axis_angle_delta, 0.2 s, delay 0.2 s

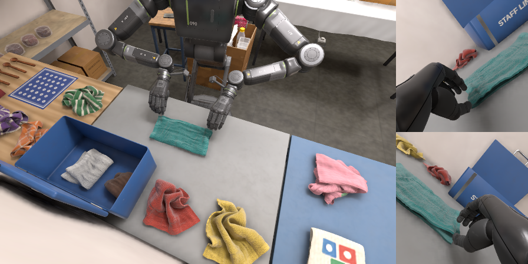R 461 -97 831, 50 4 -86, 86 7 50, 22, tips 15 28 125, 21 65 125, 4 66 125, -13 66 122, -28 68 109. L 485 147 831, 48 -13 -87, -83 23 -50, 22, tips 15 -28 125, 20 -65 125, 4 -66 126, -13 -66 122, -28 -68 109. Base. Camera 969 207 1514, -53 -14 -84, -25 97 0

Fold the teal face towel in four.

right position: -0.4 0.0 1.0; rotation: -0.71 0.70 -0.12 0.1; gripper: 2.2; thumb: 0.0 0.0 0.0; index: 0.0 0.1 0.0; middle: 0.0 0.0 0.0; ring: 0.0 0.0 0.0; little: 0.0 0.0 0.0
left position: -0.4 0.2 1.0; gripper: 2.3; thumb: 0.0 0.0 0.0; index: 0.0 -0.1 0.0; middle: 0.0 0.0 0.0; ring: 0.0 0.0 0.0; little: 0.0 0.1 0.0
base: 0.0 0.0 0.0
